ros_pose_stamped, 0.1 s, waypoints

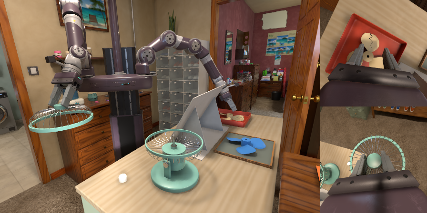R 465 -119 279, 62 -16 -77, -25 -97 0, 42. L 18 755 89, 19 47 -86, 93 -37 0, 56. Base. Camera 1057 235 407, -96 2 -26, 4 100 -5
right_pose: {position: {x: 0.4649, y: -0.1188, z: 0.2794}, orientation: {x: 0.932, y: -0.119, z: 0.340, w: 0.042}}
right_gripper: {position: 0.0419}
left_pose: {position: {x: 0.0180, y: 0.7549, z: 0.0887}, orientation: {x: -0.800, y: -0.539, z: -0.218, w: 0.149}}
left_gripper: {position: 0.0557}
base: {forward: 0.0000, left: 0.0000, turn_left: 0.000}

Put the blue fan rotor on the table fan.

right_pose: {position: {x: 0.4654, y: -0.1183, z: 0.2795}, orientation: {x: 0.932, y: -0.117, z: 0.340, w: 0.041}}
right_gripper: {position: 0.0317}
left_pose: {position: {x: 0.1049, y: 0.7803, z: 0.1195}, orientation: {x: -0.868, y: -0.422, z: -0.234, w: 0.117}}
base: {forward: 0.0003, left: -0.0004, turn_left: -0.001}
